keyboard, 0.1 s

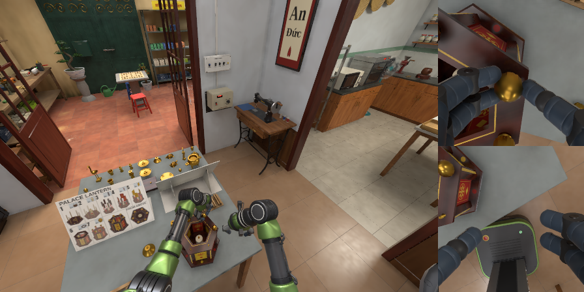R 80 745 354, 0 99 17, 100 0 2, 53, tips 0 -36 145, 12 35 146, -12 34 146. L -79 857 495, -2 100 -1, 76 2 66, 17, tips 0 17 145, 12 -17 146, -12 -16 146. Base. Head -6 38. Camera 1841, 0 61 79, 100 0 0

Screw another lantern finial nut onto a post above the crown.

L> s1 k1 e12 j2 x15
